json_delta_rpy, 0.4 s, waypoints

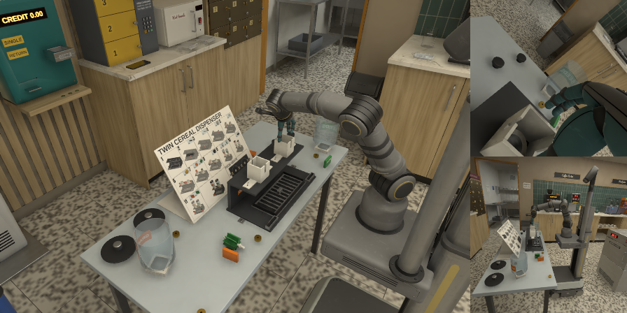R 474 -99 220, 0 1 -100, 1 -100 -1, 72, tips 12 -3 104, 20 81 105, 5 81 105. Base. Camera -21 898 887, 49 -66 -57, -81 -59 -1

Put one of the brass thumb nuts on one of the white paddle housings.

{"arm": {"position": {"x": -0.8, "y": -0.1, "z": 19.3}, "rotation": {"roll": 0.0, "pitch": 0.1, "yaw": 0.0}, "grip": 0.90, "thumb": {"thumb_x": 0.1, "thumb_y": -0.4, "thumb_z": -0.1}, "index": {"index_x": 0.0, "index_y": 0.2, "index_z": 0.0}, "middle": {"middle_x": -0.1, "middle_y": 0.0, "middle_z": -0.1}}, "base": {"forward": 0.0, "left": -0.2, "turn_left": 0.0}}
